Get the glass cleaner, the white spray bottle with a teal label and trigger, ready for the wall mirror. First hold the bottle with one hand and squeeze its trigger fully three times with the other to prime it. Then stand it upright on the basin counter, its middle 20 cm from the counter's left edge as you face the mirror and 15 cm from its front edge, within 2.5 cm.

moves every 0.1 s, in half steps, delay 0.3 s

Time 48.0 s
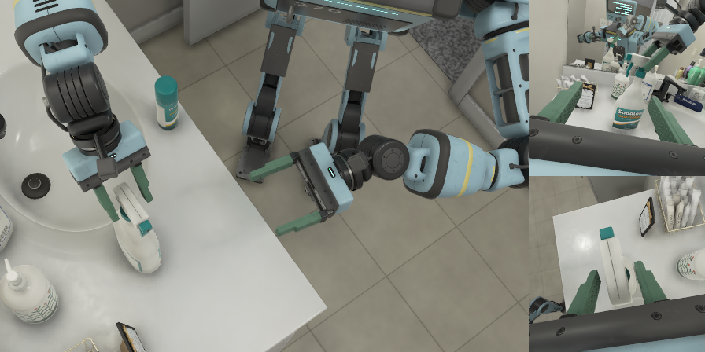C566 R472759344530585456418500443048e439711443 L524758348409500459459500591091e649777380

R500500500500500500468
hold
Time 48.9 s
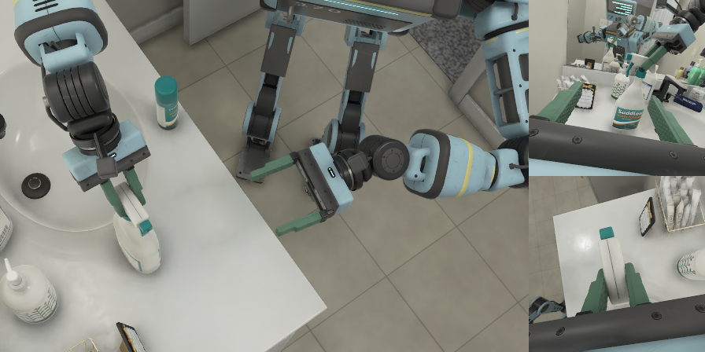C566 R472759344530585457418500443024e439711443 L524758348409500459459500591091e649777380

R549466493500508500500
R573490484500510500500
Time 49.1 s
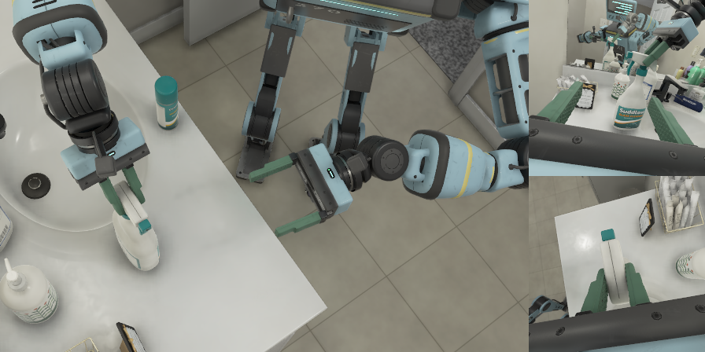C566 R473754343530585457418500443024e440710443 L524759348409500459459500591091e649777380

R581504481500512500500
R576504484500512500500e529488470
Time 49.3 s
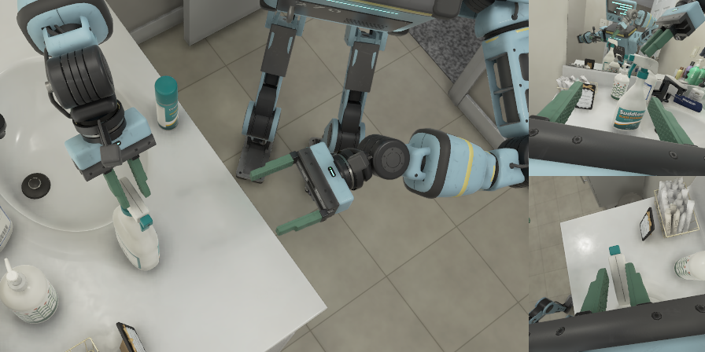C566 R476748343529585455416500445025e441707443 L524758348409500459459500591091e649777380

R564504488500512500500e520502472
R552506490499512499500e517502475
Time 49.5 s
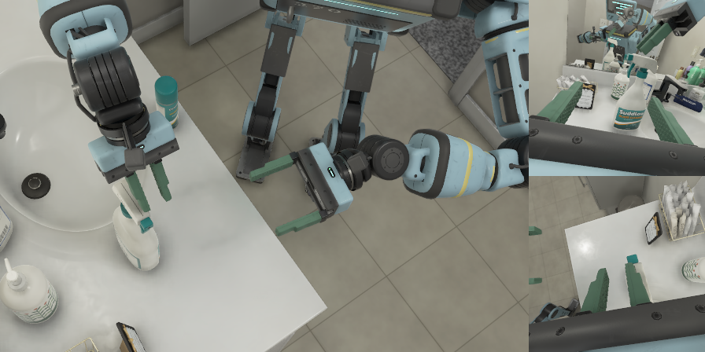C566 R485748341527585455414500449025e445703440 L524758348409500459459500591091e649777380

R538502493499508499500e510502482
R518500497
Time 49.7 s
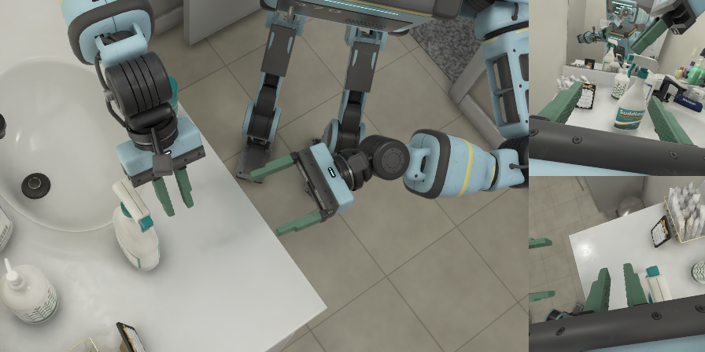C566 R493748340525585454412500453013e449701437 L524758348409500459459500591091e649777380

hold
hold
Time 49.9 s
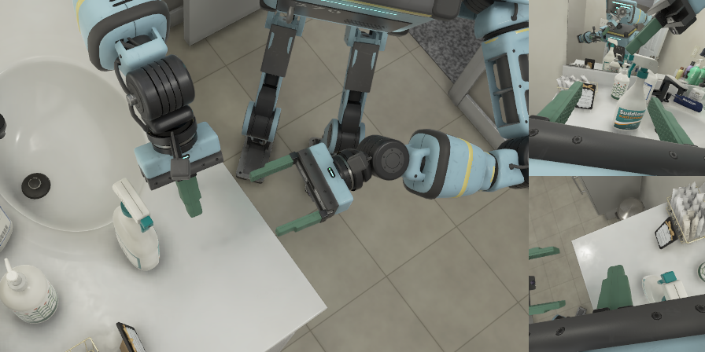C566 R498749339523585452410500456000e451702434 L524758348409500459459500591091e649777380

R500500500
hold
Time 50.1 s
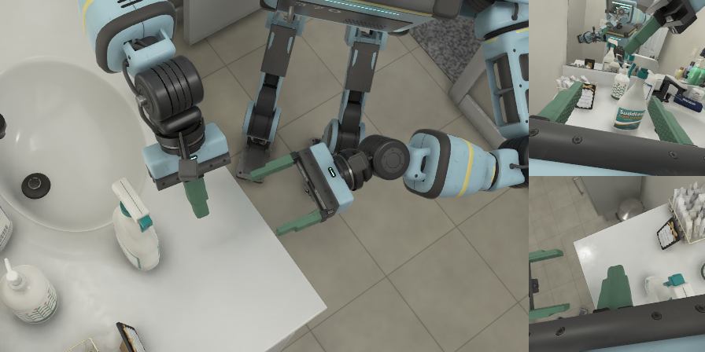C566 R500749339523585452410500457000e451702433 L524758348409500459459500591091e649777380

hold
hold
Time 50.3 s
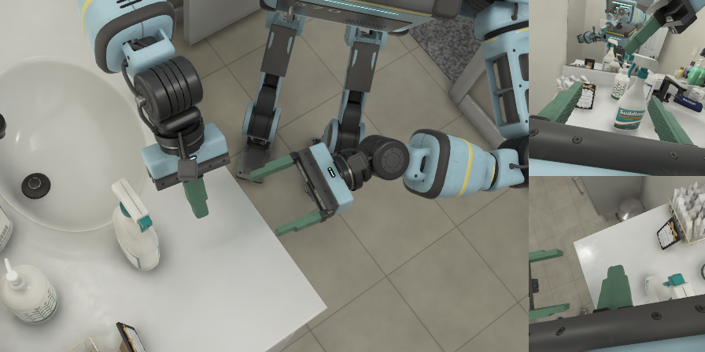C566 R499749339523585452410500457000e451702433 L524758348409500459459500591091e649777380

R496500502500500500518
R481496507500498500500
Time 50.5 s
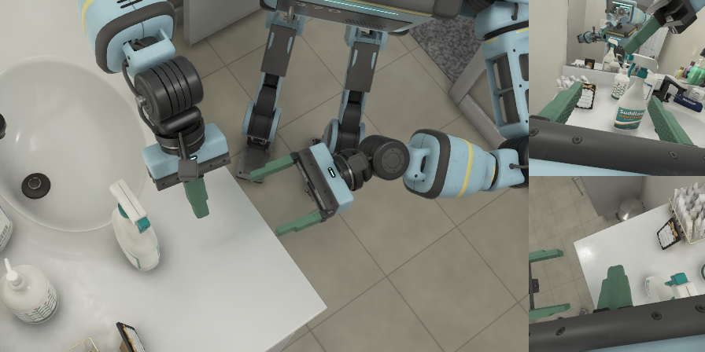C566 R500749339523585452410500457000e451702433 L524758348409500459459500591091e649777380

R461492511500494500532
R440488519500492500500
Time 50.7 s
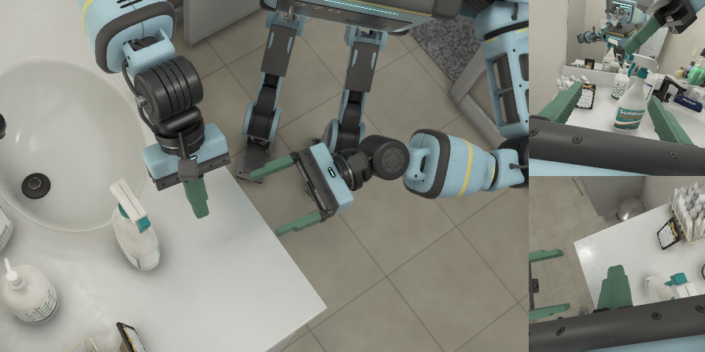C566 R499749339523585452410500457000e451702433 L524758348409500459459500591091e649777380

R426486523500490500523
R422486525500490500500
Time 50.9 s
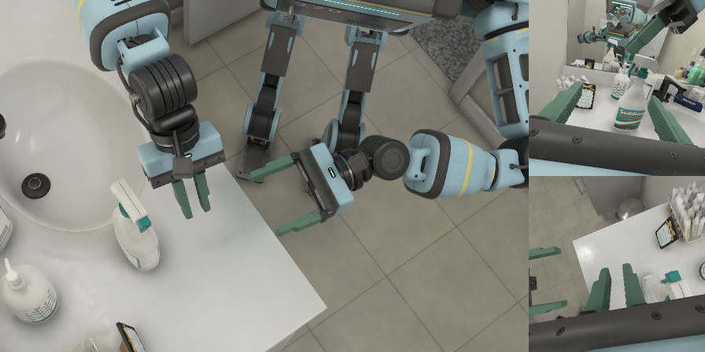C566 R497748340523585452410500456025e450702434 L524758348409500459459500591091e649777380

R426488523500490500513
R436488521500490500500
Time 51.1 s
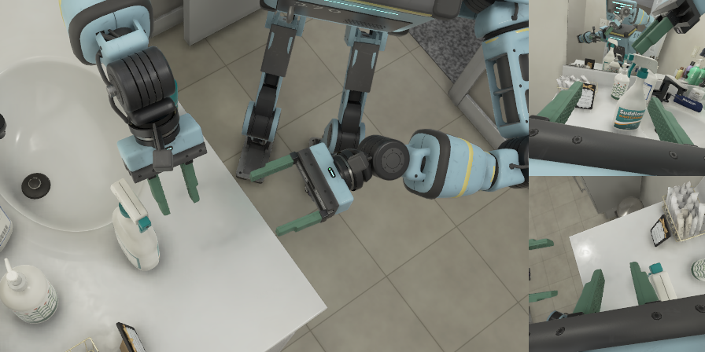C566 R489747342525585453412500453044e446704437 L524758348409500459459500591091e649777380

R447490517500490500500
R460494512501492501500
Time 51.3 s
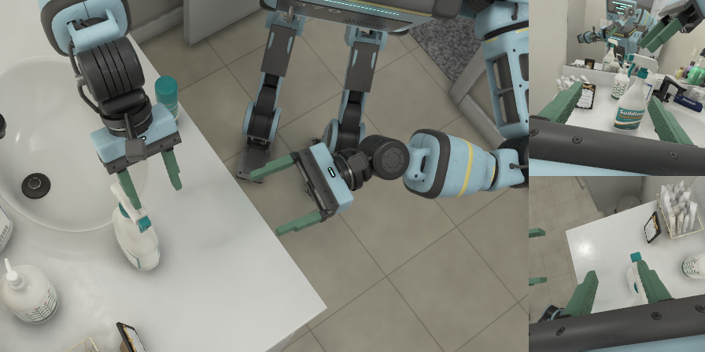C566 R481746344527585454414500449062e442707441 L524758348409500459459500591091e649777380

R471496509501494501500
R485496505
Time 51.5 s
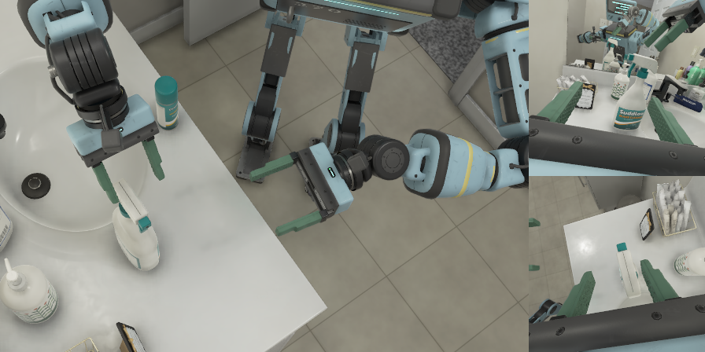C566 R474744347529584455416500446064e439709444 L524758348409500459459500591091e649777380

R494498500
R500500500500500500500
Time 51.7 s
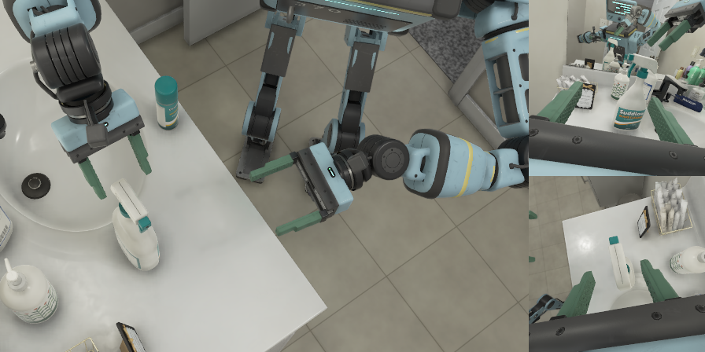C566 R471744348530585456417500444064e437711446 L524758348409500459459500591091e649777380

hold
R501504499
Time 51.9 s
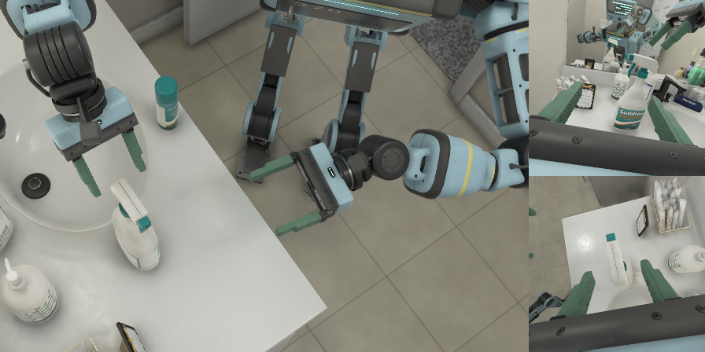C566 R469743348530585456418500443064e437711446 L524758348409500459459500591091e649777380

R507522495
R511542491500500500494
R509554490
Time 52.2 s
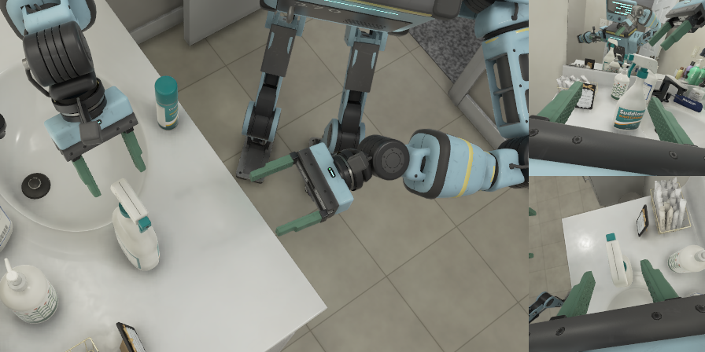C566 R469743348530585456418500443064e437711446 L524758348409500459459500591091e649777380

R509556490500502500485
R508548491
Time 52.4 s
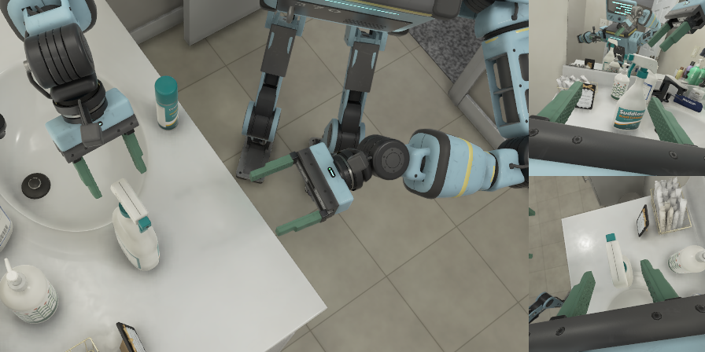C566 R469745348530585456418500443064e437712446 L524758348409500459459500591091e649777380

R507534493
R504518496
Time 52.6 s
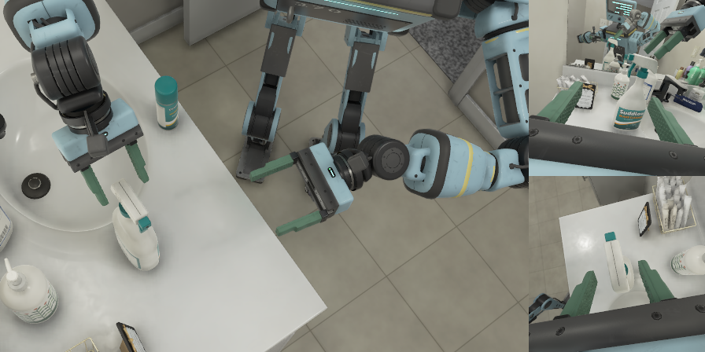C566 R470749347530585456418500443058e436713445 L524758348409500459459500591091e649777380

R501506499
hold
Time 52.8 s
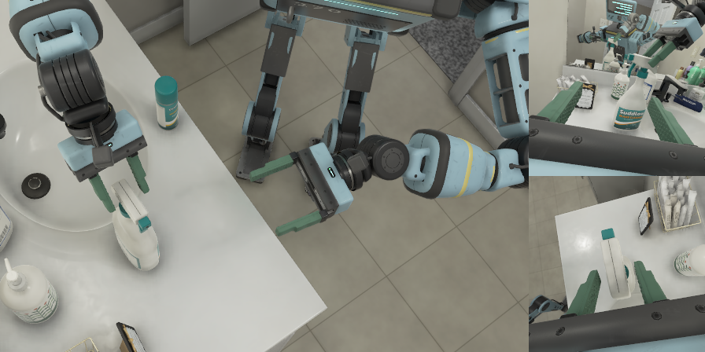C566 R471757346530585456418500443048e436715444 L524758348409500459459500591091e649777380

R500500500500500500460
R500500500500500500460
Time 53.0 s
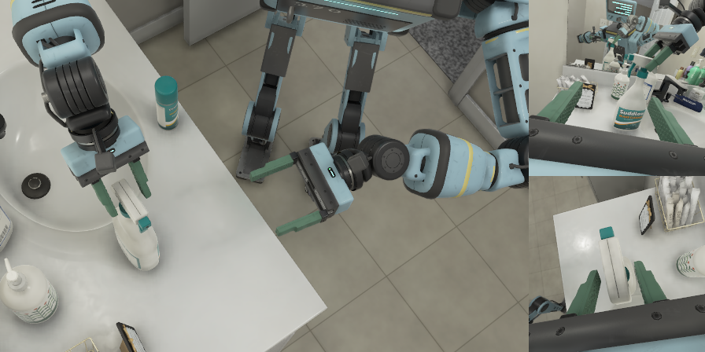C566 R472759345530585456417500443048e436715444 L524758348409500459459500591091e649777380

R500500500500500500460
hold
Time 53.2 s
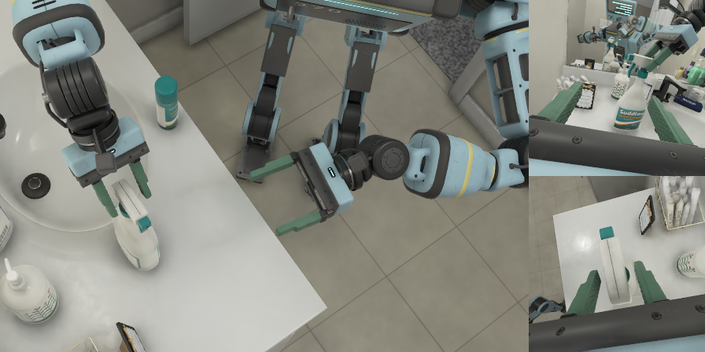C566 R472759345530585456417500443048e436715444 L524758348409500459459500591091e649777380

hold
hold
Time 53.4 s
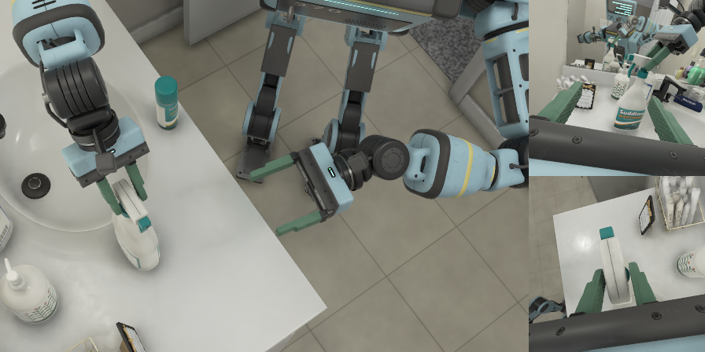C566 R472759345530585456417500444026e436715444 L524758348409500459459500591091e649777380

R500482500
R503464500
R510442498
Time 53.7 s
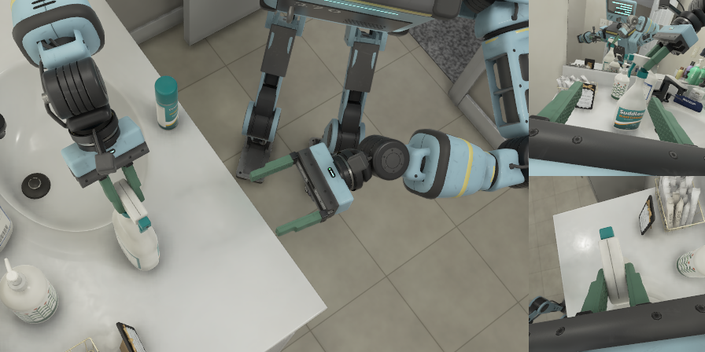C566 R472759345530585456417500444024e436715444 L524758348409500459459500591091e649777380

R522434496496504499500
R550448491496508499500
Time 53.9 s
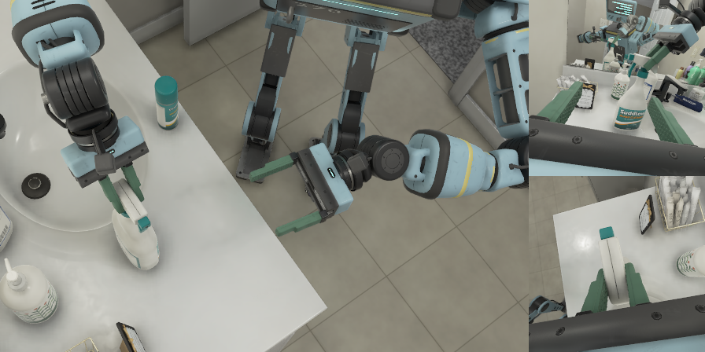C566 R472758345530585457417500444024e436715444 L524759348409500459459500591091e649777380

R576472484499510499500
R584490481499512499500
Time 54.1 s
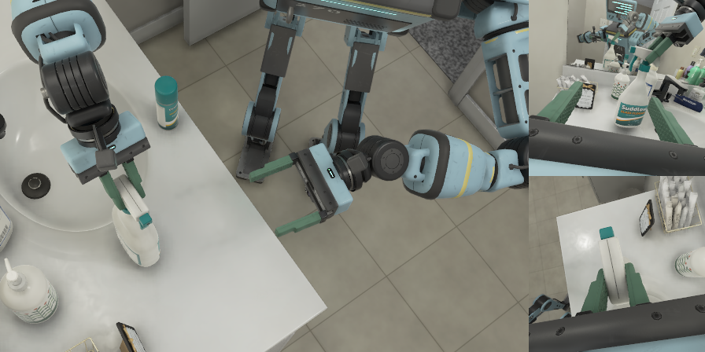C566 R473752345529585457417500444024e438713443 L524758348409500459459500591091e649777380

R574498483499512501500
R562496488499510501500
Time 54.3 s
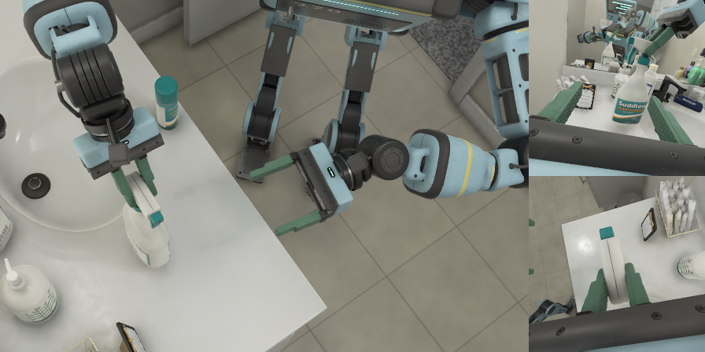C566 R480748343528585455415500447024e440710442 L524758348409500459459500591091e649777380

R553496491500510500500
R542496492500510500500e519496479
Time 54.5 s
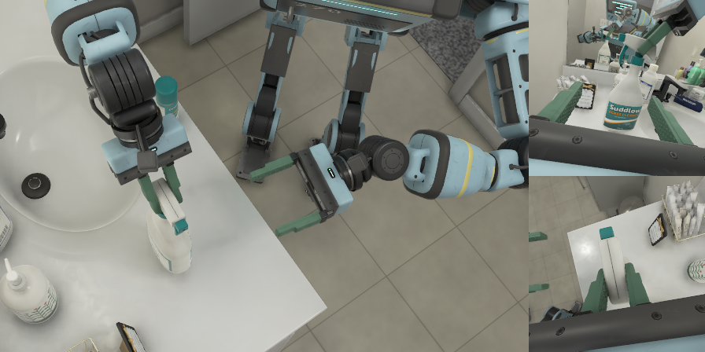C566 R489749341526585454413500451024e444706438 L524759348409500459459500591091e649777380

R529494494500508500500e509508481
R513494498499504499500
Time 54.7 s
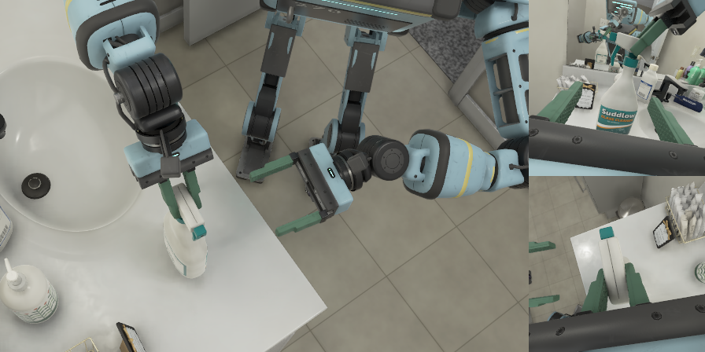C566 R495749339524585453411500454024e448703436 L524758348409500459459500591091e649777380

R504492501
R500492503
